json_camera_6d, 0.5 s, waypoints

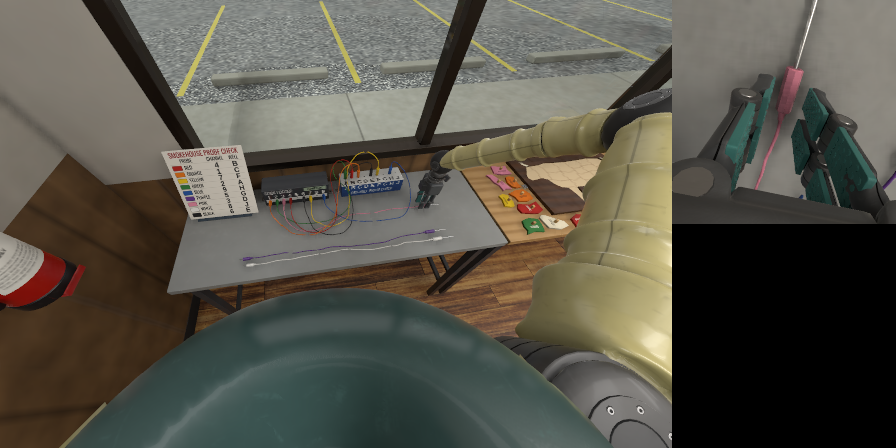R 402 -101 1034, 0 57 82, 10 82 -57, 28. Base. Head -6 55. Camera 827, 0 -57 -82
{"arm": {"position": [0.402, -0.101, 1.034], "rotation": [0.995, -0.081, 0.058, 0.099, 0.818, -0.567], "gripper": 0.028}, "base": [0.000, 0.000, 0.000], "head": [-0.100, 0.964]}

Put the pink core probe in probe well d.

{"arm": {"position": [0.402, -0.090, 1.049], "rotation": [0.996, -0.074, 0.058, 0.094, 0.819, -0.567], "gripper": 0.027}, "base": [0.000, 0.000, 0.000], "head": [-0.102, 0.963]}
